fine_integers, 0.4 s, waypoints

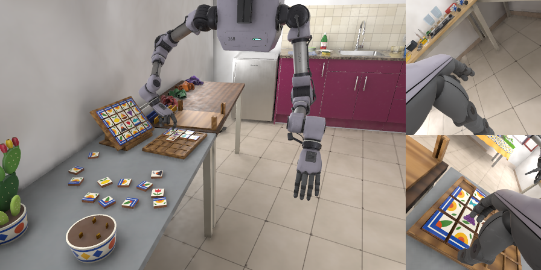R 163 -408 72, 0 0 -100, 0 100 0, 65, tips 15 7 124, 24 87 125, 5 87 125, -11 40 66, -27 38 59. L 518 347 84, 0 0 -100, -100 0 0, 96, tips 15 12 123, 26 -105 124, 5 -106 125, -16 -106 122, -40 -102 103. Base. Camera 1428 362 676, -83 -36 -41, -39 92 -2
16267,-40797,7206,63,-31401,43,6481,1509,693,12444,2412,8677,12547,500,8670,12517,-1132,4019,6573,-2705,3760,5930,51765,34668,8350,-22225,22196,-9,9600,1502,1196,12310,2592,-10541,12444,500,-10617,12530,-1612,-10633,12168,-3972,-10202,10319,0,0,0

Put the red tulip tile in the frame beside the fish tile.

16287,-40819,7196,62,-31401,19,6526,1518,657,12443,2377,8702,12545,500,8691,12519,-1155,4041,6511,-2726,3718,5932,51770,34637,8347,-22224,22194,-19,9600,1500,1194,12310,2592,-10540,12445,500,-10616,12531,-1612,-10633,12168,-3972,-10201,10319,1273,-106,145
